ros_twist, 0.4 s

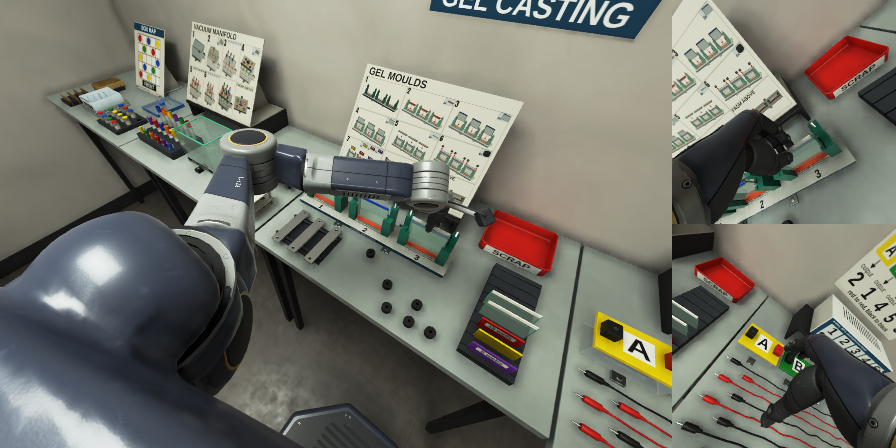R 452 -360 203, 0 0 -100, 100 0 0, 96, tips 15 -12 123, 21 106 124, 4 106 125, -13 107 122, -28 104 102. L 576 119 122, 2 1 -100, -100 -1 -2, 0, tips 14 -40 125, 24 -54 125, 6 -54 125, -10 -43 56, -22 -42 51. Base. Head 37 49. Camera 96 46 618, 52 40 -75, 60 -80 0

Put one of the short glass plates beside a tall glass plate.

right_twist: {linear: {x: 0.000, y: 0.000, z: 0.000}, angular: {x: 0.00, y: 0.00, z: 0.00}}
right_gripper: {position: 0.096}
right_thumb: {thumb_x: 0.000, thumb_y: 0.000, thumb_z: 0.000}
right_index: {index_x: 0.000, index_y: 0.000, index_z: 0.000}
right_middle: {middle_x: 0.000, middle_y: 0.000, middle_z: 0.000}
right_ring: {ring_x: 0.000, ring_y: 0.000, ring_z: 0.000}
right_little: {little_x: 0.000, little_y: 0.000, little_z: 0.000}
left_twist: {linear: {x: 0.000, y: 0.000, z: 0.000}, angular: {x: 0.00, y: 0.00, z: 0.00}}
left_gripper: {position: 0.010}
left_thumb: {thumb_x: 0.000, thumb_y: 0.022, thumb_z: 0.002}
left_index: {index_x: 0.001, index_y: -0.017, index_z: 0.001}
left_middle: {middle_x: 0.000, middle_y: -0.018, middle_z: 0.002}
left_ring: {ring_x: 0.000, ring_y: 0.000, ring_z: 0.000}
left_little: {little_x: 0.000, little_y: 0.003, little_z: 0.005}
cmd_vel: {linear: {x: 0.000, y: 0.000}, angular: {z: 0.000}}
head: {pan: 0.00, tilt: 0.00}
